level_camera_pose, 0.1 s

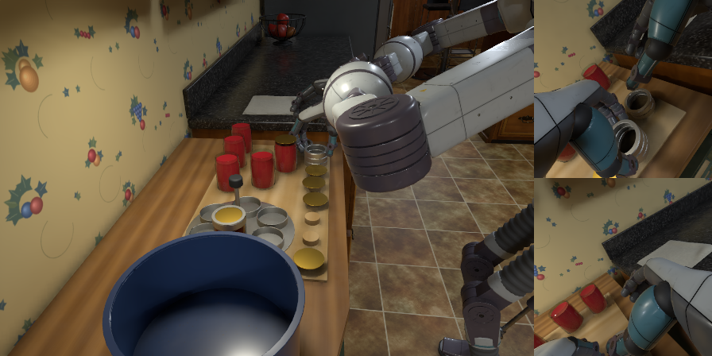R 107 427 1145, -66 58 -48, -59 0 81, 78, tips 21 9 153, 29 107 154, 6 107 154. L 126 492 1025, 0 100 0, 86 0 -51, 62, tips 21 -14 153, 33 -96 155, 9 -97 155. Base. Camera 551, -2 50 87, 100 4 0
R527607536434558452441500581078t500500500i500500500m500500500 L531623506500600500586500449062t500500500i500500500m500500500 B500500500

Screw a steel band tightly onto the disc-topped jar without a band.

R527607536434558452441500581077 L531623506500600500586500449045t501480498i499508499m500509498
